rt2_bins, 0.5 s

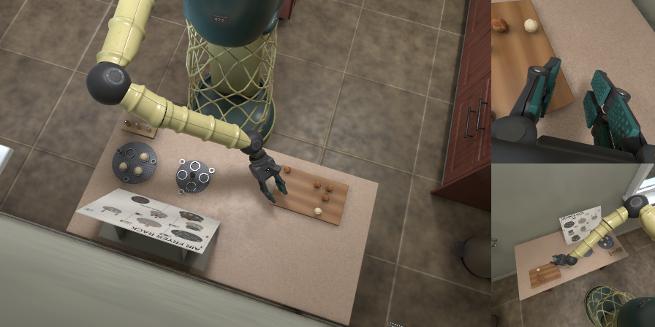R 689 304 105, 49 53 -69, 73 -68 -1, 42. Camera 1051 211 1442, -32 -3 -95, -18 98 3

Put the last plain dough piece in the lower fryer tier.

0 141 224 125 126 130 136 160
